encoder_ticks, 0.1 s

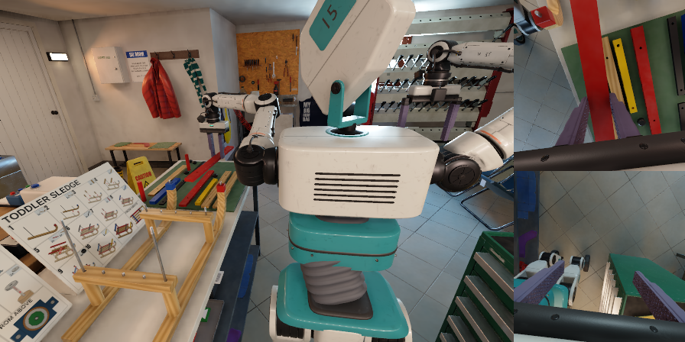R joints -2 131 33 110 -41 97 -143, 320 -300 366, 0 0 -100, 0 -100 0, 128. L joints 111 -6 98 72 -111 -91 107, 489 490 227, 1 0 -100, 15 99 0, 37. Torso joints 388. Base. Camera -530 129 602, 90 15 -40, 15 -99 -4
2021,3540,2422,3304,1579,3152,421,128,3311,1980,3161,2866,788,1009,3260,37,388,0,0,2048

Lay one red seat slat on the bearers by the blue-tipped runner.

2021,3540,2422,3304,1579,3152,420,128,3360,1981,3127,2948,739,991,3185,0,388,0,0,2048
